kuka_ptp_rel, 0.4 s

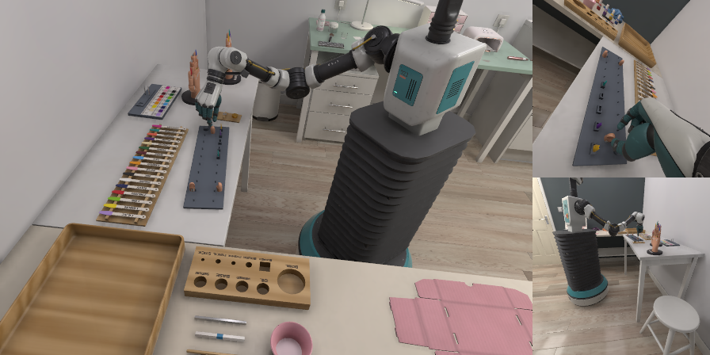R joints 41 38 84 60 -90 -36, 570 -408 842, 0 0 -100, 78 62 0, 8, tips 15 30 125, 15 64 126, 6 43 74, -10 40 66, -21 40 59. Torso joints 247. Base. Camera 1004 558 1516, -44 -60 -66, -85 53 8

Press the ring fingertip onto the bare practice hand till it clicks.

PTP_REL {A1 -0.52, A2 -0.48, A3 -0.68, A4 -0.62, A5 0.99, A6 -0.30}
GRIP(8.2)
